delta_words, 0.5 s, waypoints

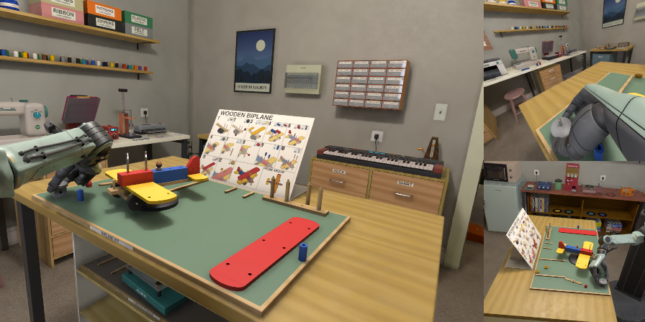R -505 281 839, -68 73 4, 6 0 100, 25, tips 19 25 148, 20 86 150, 8 52 79, -13 50 71. Base. Camera 332, 1 22 98, 100 -5 0

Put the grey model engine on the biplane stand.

R right 20 up 50 near 10 tipnear 1 ccw 8 tipright 11 close 15t502519496i503482496m500501497r500501497 B500500500
